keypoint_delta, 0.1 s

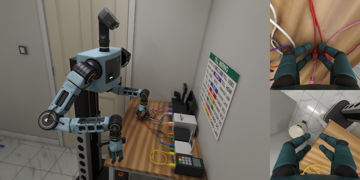R -63 701 657, 0 100 0, -37 0 93, 22, tips 18 -19 131, 19 19 131, -19 19 131, -19 -19 131. L 111 781 1168, 0 100 0, -96 0 -28, 19, tips 18 17 131, 19 -18 131, -19 -18 131, -19 17 132. Base. Camera 798, 2 41 91, 100 -6 0

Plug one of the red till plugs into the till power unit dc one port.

R500500500502500496499500504t500499500i500501500m500500500r500499500 L501501498509500501492500497t500495500i500505500m500506500r500494500 B500500500
